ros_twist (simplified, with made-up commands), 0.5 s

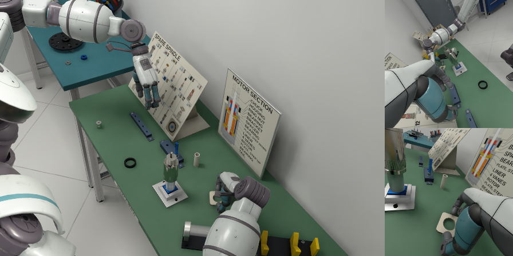R 727 -134 8, -19 15 -97, 54 84 3, 30, tips 24 23 136, 24 93 136, 9 54 81. L 642 263 220, -1 -1 -100, -3 100 -1, 54, tips 22 -21 153, 33 -95 155, 9 -95 155. Base. Camera 162 -707 1143, 42 57 -70, 84 -54 7

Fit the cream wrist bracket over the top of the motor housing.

right_twist: {linear: {x: -0.050, y: 0.042, z: 0.202}, angular: {x: 0.00, y: -0.01, z: 0.29}}
right_gripper: {position: 0.016}
right_thumb: {thumb_x: 0.000, thumb_y: 0.000, thumb_z: 0.000}
right_index: {index_x: 0.000, index_y: 0.000, index_z: 0.000}
right_middle: {middle_x: 0.000, middle_y: 0.002, middle_z: -0.003}
left_twist: {linear: {x: 0.000, y: 0.000, z: 0.000}, angular: {x: 0.00, y: 0.00, z: 0.00}}
left_gripper: {position: 0.054}
left_thumb: {thumb_x: 0.000, thumb_y: 0.000, thumb_z: 0.000}
left_index: {index_x: 0.000, index_y: 0.000, index_z: 0.000}
left_middle: {middle_x: 0.000, middle_y: 0.000, middle_z: 0.000}
cmd_vel: {linear: {x: 0.000, y: 0.000}, angular: {z: 0.000}}
